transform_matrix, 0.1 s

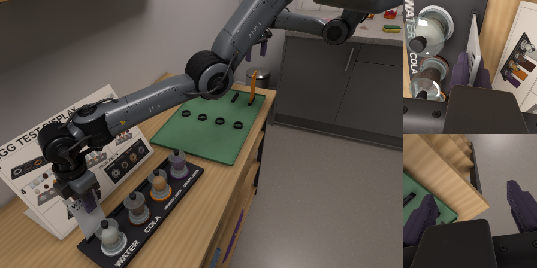R 523 -148 152, 0 0 -100, 0 -100 0, 94. L 141 824 135, -1 3 -100, 92 38 0, 7. Base. Camera -367 797 680, 65 -43 -63, -58 -81 -4
right matrix: 1.000 0.000 0.000 0.523 0.000 -1.000 0.000 -0.148 0.000 0.000 -1.000 0.152; gripper: 0.094
left matrix: -0.381 0.925 -0.011 0.141 0.924 0.381 0.033 0.824 0.034 0.002 -0.999 0.135; gripper: 0.007
base: 0.000 0.000 0.000

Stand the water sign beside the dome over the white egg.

left matrix: -0.381 0.925 -0.009 0.141 0.924 0.381 0.015 0.826 0.018 -0.003 -1.000 0.133; gripper: 0.000
